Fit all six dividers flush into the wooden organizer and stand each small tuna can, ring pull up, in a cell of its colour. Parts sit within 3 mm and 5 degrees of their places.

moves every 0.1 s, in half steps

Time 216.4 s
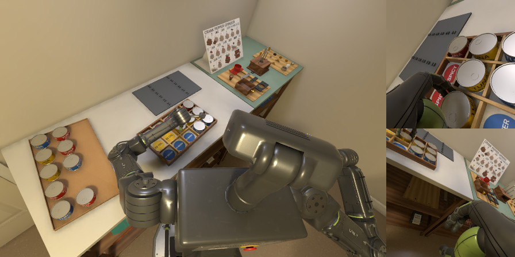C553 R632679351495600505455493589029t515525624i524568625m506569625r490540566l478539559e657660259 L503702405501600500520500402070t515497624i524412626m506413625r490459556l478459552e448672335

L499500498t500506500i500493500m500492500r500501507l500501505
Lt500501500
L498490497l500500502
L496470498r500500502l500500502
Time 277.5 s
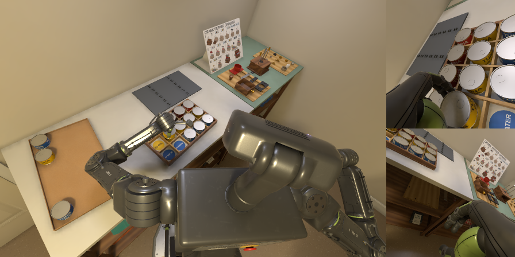C553 R632679351495600505455493589029t515525624i524568625m506569625r490540566l478539559e657660259 L490697390500600500507500400059t515492624i524417625m506418625r490458556l478458551e432670322

L499538498
L499526498
L499518498
L499508498
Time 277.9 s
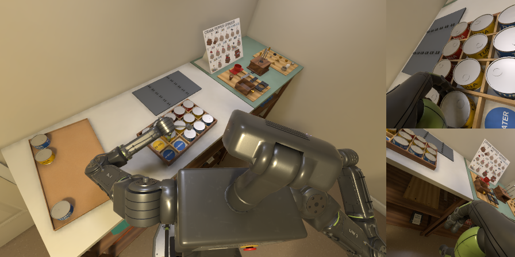C553 R632679351495600505455493589029t515525624i524568625m506569625r490540566l478539559e657660259 L489702391500600500507500400059t515492624i524417625m506418625r490458556l478458551e432673320

hold
L499500498
hold
Lt501488500i499506500m500506499
Lt500497500i500501500m500501500
Lt500502500i500498500m500498500
Lt500503500i500496500m500496500
Lt500506500i500493500m500492500r500500501l500500501
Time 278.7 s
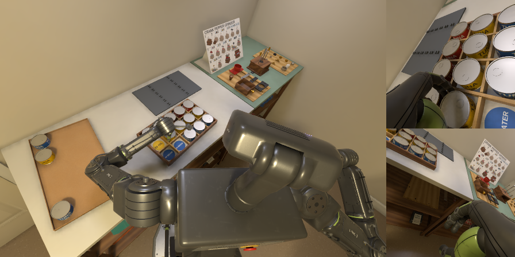C553 R632679351495600505455493589029t515525624i524568625m506569625r490540566l478539559e657660259 L490702391500600500507500400064t515494624i524415625m507416625r490458556l478458551e432673320

Lt500511500i500489500m500486500r500500503l500501501
Lt500507500i500492500m500485500r500501503l501502505
Lm500488499r500502507l500501503
L497494499m499493499l500501503
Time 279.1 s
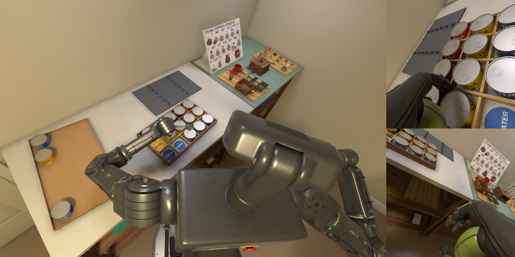C553 R632679351495600505455493589029t515525624i524568625m506569625r490540566l478539559e657660259 L490702390500600500507500400085t515503624i524405625m507401625r490459560l479460555e432673320

L497478499m500501500r500500504l500500502
L494462494500502500500m500505501r500500502
L475456477500506500500r500500502l500500502
L453462455500512500500e444462459
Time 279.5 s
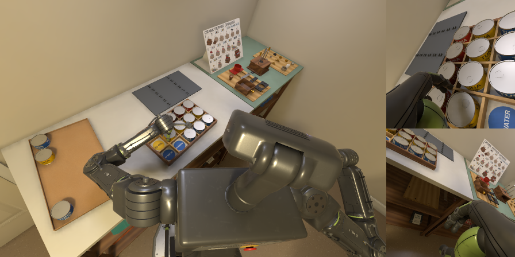C553 R632679351495600505455493589029t515525624i524568625m506569625r490540566l478539559e657660259 L488696389500600500505500400084t515502624i524405625m506403625r490460565l478460557e429670319

L430478432500518500500l500500502e419446420
L415492417500522500500m500501500
L411500410499522498500
L412498412499522498500
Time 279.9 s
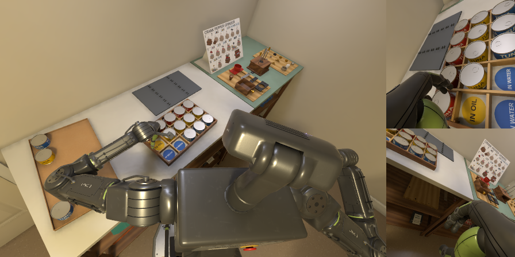C553 R632679351495600505455493589029t515525624i524568625m506569625r490540566l478539559e657659259 L471694372500600500491500400083t515502624i524405625m506404626r490460566l478460559e411655298

L419498420500522500500t500499500
L427498426498522501500l501501501
L428498428497520499500
L428498428499520498500
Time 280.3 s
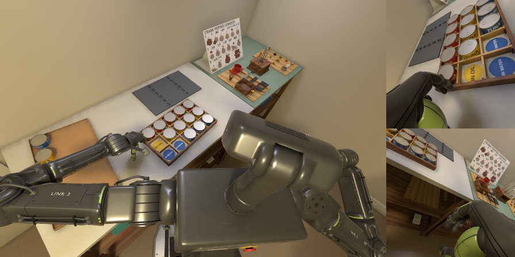C553 R632679351495600505455493589029t515525624i524568625m506569625r490540566l478539559e657659259 L455694356500600500475500403082t515501624i524405625m506405626r490460566l479461560e404618277

L425500426499520498500
L416500419499522498500
L413498417500522500500e568354542
L413498417500522500500e560396556
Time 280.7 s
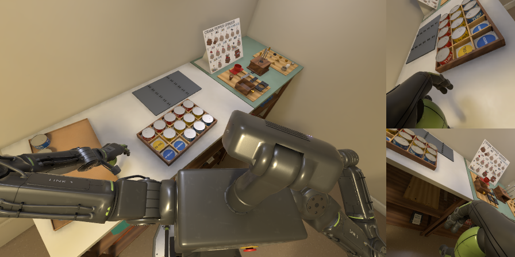C553 R632679351495600505455493589029t515525624i524568625m506569625r490540566l478539559e657659259 L437694338500600501461500408082t515501624i524405625m506405626r490460566l479461560e415584277

L416498415499524498500
L415498413499524498500
L415500413499524498500
L412500412497524499500
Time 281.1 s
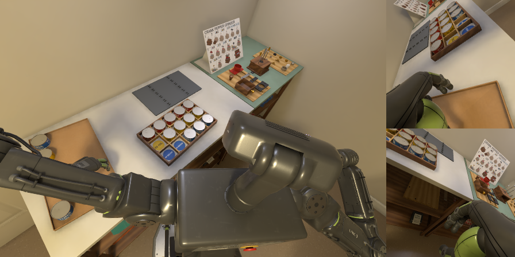C553 R632679351495600505455493589029t515525624i524568625m506569625r490540566l478539559e657660259 L419693320500600501445501416082t515501624i524405625m506405626r490460566l479461560e420576283

L412500412497524499500
L414500416497524499500
L422502421497522499500
L431508429499518498500
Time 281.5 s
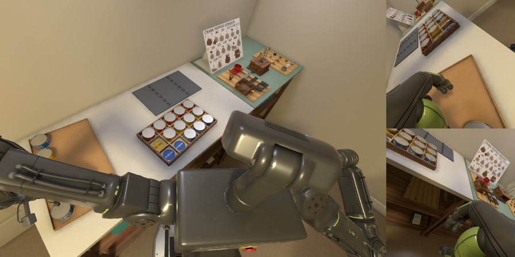C553 R632679351495600505455493589029t515525624i524568625m506569625r490540566l478539559e657660259 L400693301500600500431500427082t515501624i524405625m506405626r490460566l479461560e417582283

L444512442500514500500
L458514460498512501500
L474510476498508501500
L491504492
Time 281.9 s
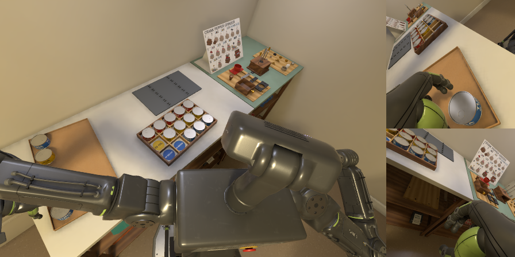C553 R632679351495600505455493589029t515525624i524568625m506569625r490540566l478539559e657660259 L391696292501600500425501434082t515501624i524405625m506405626r490460566l479461560e412589281

hold
hold
hold
L501498502500508500500
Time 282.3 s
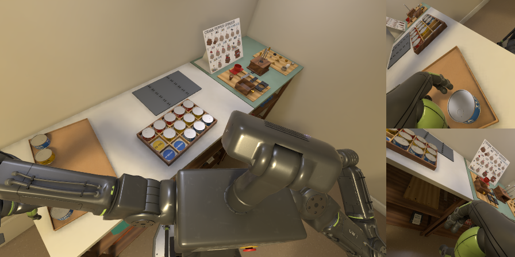C553 R632679351495600505455493589029t515525624i524568625m506569625r490540566l478539559e657660259 L390696291500600500425500434082t515501624i524405625m506405626r490460566l479461560e412589281

L502498503500514500500
L506498506500520500500
L507498508500526500500
L507498508500530500500
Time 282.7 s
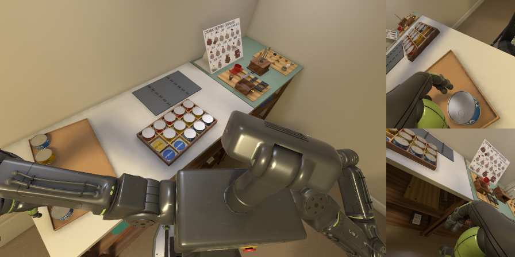C553 R632679351495600505455493589029t515525624i524568625m506569625r490540566l478539559e657660259 L391696292500600500416500445082t515501624i524405625m506405626r490460566l479461560e412590282

L507498508500532500500
L506498506500528500500
L505498504499522498500
L504498502499516498500
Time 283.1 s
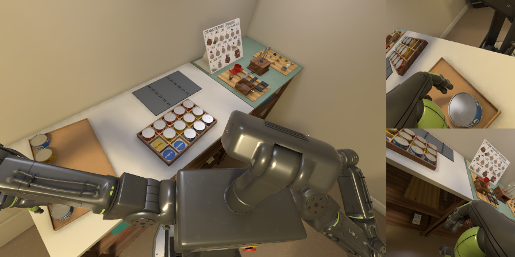C553 R632679351495600505455493589029t515525624i524568625m506569625r490540566l478539559e657660259 L392696293500600500407500463082t515501624i524405625m506405626r490460566l479461560e412590283

L504498502500510500500
hold
hold
hold
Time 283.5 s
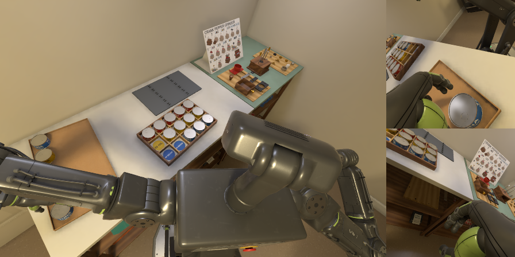C553 R632679351495600505455493589029t515525624i524568625m506569625r490540566l478539559e657660259 L392696293500600500405500468082t515501624i524405625m506405626r490460566l479461560e412590284

L504512500t500495500i499505500m500505500
L508526498e492516507
L506532499i500505500e490522506
L502530499t500496500i500505500m500505500
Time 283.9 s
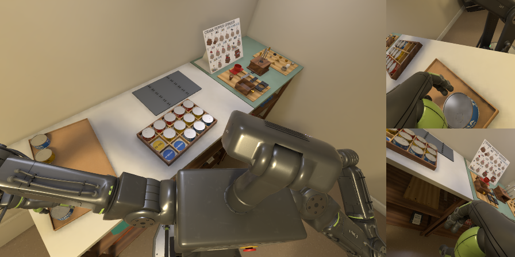C553 R632679351495600505455493589029t515525624i524568625m506569625r490540566l478539559e657659259 L393702293500600500405501468072t515497624i524410625m506409626r490460566l479461560e410593284

L501520502t500496500i500505500m500505500
Lt500496500i500505500m500505500
Lt500496500i500505500m500505500
Lt500496500i500501500m500505500
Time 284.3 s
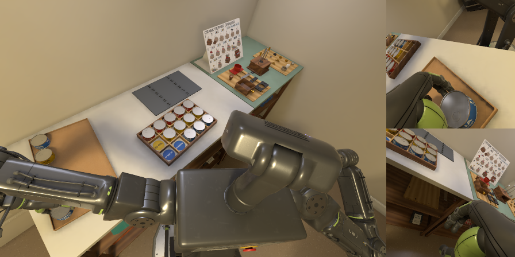C553 R632679351495600505455493589029t515525624i524568625m506569625r490540566l478539559e657659259 L393704293500600500405500468063t515493624i524415625m506416626r490460566l479461560e409595284

Lt500501500m500505500
Lt500499500i500501500m500501500
Lt500492500i500505500m500503499r500500499l500500499
Lt501484500i500507500m500506499r500500497l500500497
Lt501481498i499509499m500508498l501500497
Lr500500497
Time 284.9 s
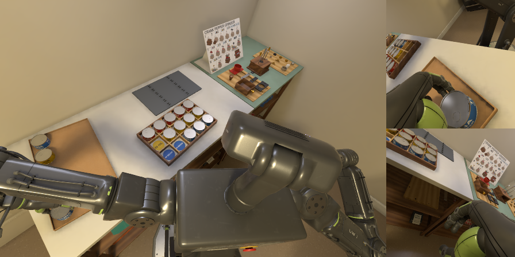C553 R632679351495600505455493589029t515525624i524568625m506569625r490540566l478539559e657659259 L393703293500600500405500468060t515491625i524416625m506417625r490460564l479461557e409595284

L501496502t501482498i499510499m500509498r500500497l501499497
L504484502
L507468505r500500497
L522452518r500500497l500500498
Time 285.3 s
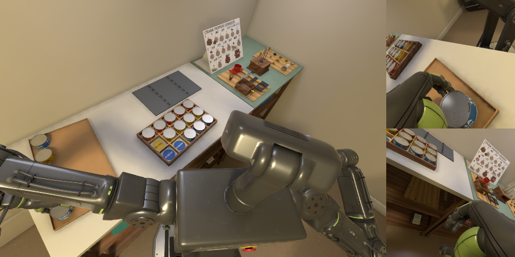C553 R632679351495600505455493589029t515525624i524568625m506569625r490540566l478539559e657659259 L394701293500600500405500468060t515491624i524416625m506418625r490460561l479460554e411592284

L537440532
L560436548500502500500r500499497l500500498
L578444563500504500500
L591466574500508500500
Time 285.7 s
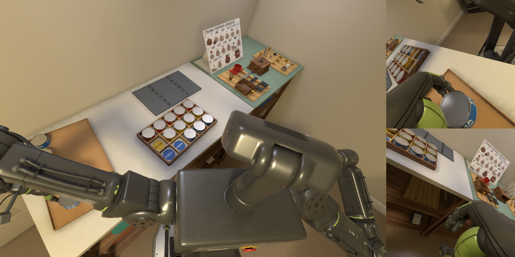C553 R632679351495600505455493589029t515525624i524568625m506569625r490540566l478539559e657659259 L406688302500600500405500469060t515491624i524416625m506418625r491459557l479460552e419579288

L596488578500510500500r499499499l500499499
L598498577499510498500e524478537
L598500577501510497500e519486537
L599500579502512499500r500498499l500499499e510494522
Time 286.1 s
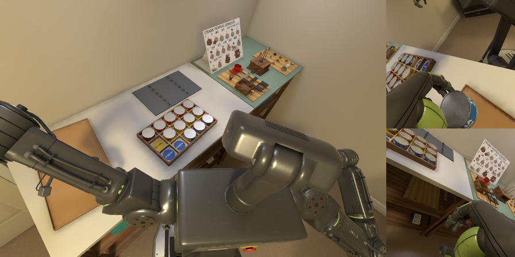C553 R632679351495600505455493589029t515525624i524568625m506569625r490540566l478539559e657659259 L427687319500600499403500477060t515491624i524416625m506418625r490459557l478459551e425573295

L599498579502510499500e498504508
L599498579502510499500e490514510
L596498578502510499500e495516531
L596498578502510499500e499520547
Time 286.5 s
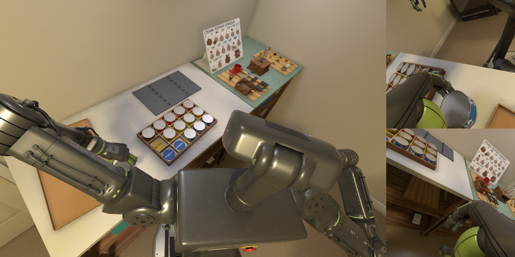C553 R632679351495600505455493589029t515525624i524568625m506569625r490540566l478539559e657659259 L448687335500600499401499485060t515491624i524416625m506418625r490457556l478458551e424575300

L597498580502510499500e501524553
L598498582503510498500e503530561
L597498580503510498500e506534566
L594498579502510499500e510538568
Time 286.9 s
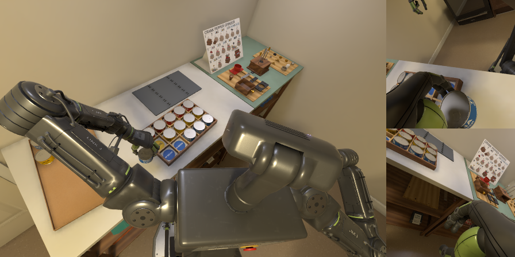C553 R632679351495600505455493589029t515525624i524568625m506569625r490540566l478539559e657659259 L469687352499600499400499493060t515491624i524416625m506418625r490457556l478458551e426580314

L594498579502510499500e516544572
L597500580503510498500e522546575
L596500578502510496500e530550575
L585504571501508497500e536546570
